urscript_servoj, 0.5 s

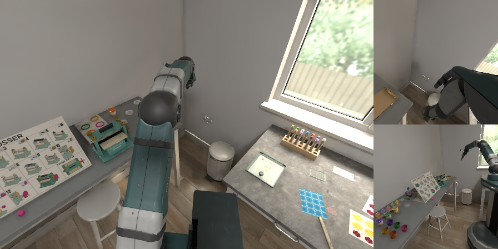R joints 94 39 61 37 36, 40 -745 1192, 34 -21 -92, -53 -85 0, 34, tips 15 13 124, 15 81 125, 6 44 75. Torso joints 681. Base. Head -85 40. Camera -55 88 1643, 8 -77 -64, -100 -10 0
servoj([1.6372, 0.6871, 1.0611, 0.6473, 0.6261])
rq_move(164)
set_thumb([0.015, 0.013, 0.124])
set_index([0.015, 0.081, 0.125])
set_middle([0.006, 0.044, 0.075])
set_torso([0.681])
set_base([0.000, 0.000, 0.0000])
set_head([-1.4749, 0.6927])

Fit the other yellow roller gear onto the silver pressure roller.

servoj([1.6328, 0.6871, 1.0617, 0.6465, 0.6282])
rq_move(163)
set_base([0.065, 0.002, 0.0718])
